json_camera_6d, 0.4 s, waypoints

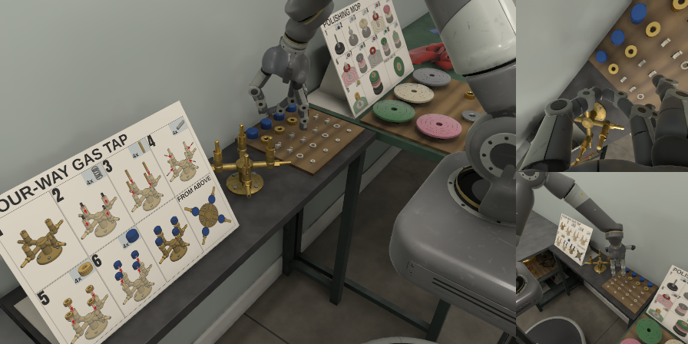R 26 -163 1179, -30 68 67, 96 21 20, 0, tips 0 -12 176, 30 94 176, 0 10 178, -30 95 176. Base. Camera 727, 0 -79 -61
{"arm": {"position": [0.026, -0.163, 1.179], "rotation": [0.006, -0.703, 0.711, 0.955, 0.214, 0.204], "gripper": 0.000, "thumb": [0.000, -0.012, 0.176], "index": [0.030, 0.094, 0.176], "middle": [0.000, 0.010, 0.178], "ring": [-0.030, 0.095, 0.176]}, "base": [0.000, 0.000, 0.000]}

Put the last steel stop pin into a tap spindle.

{"arm": {"position": [-0.005, -0.144, 1.178], "rotation": [-0.114, -0.551, 0.827, 0.925, 0.246, 0.291], "gripper": 0.000, "thumb": [0.000, -0.006, 0.174], "index": [0.030, 0.094, 0.176], "middle": [0.000, -0.002, 0.173], "ring": [-0.030, 0.095, 0.176]}, "base": [0.000, 0.000, 0.000]}
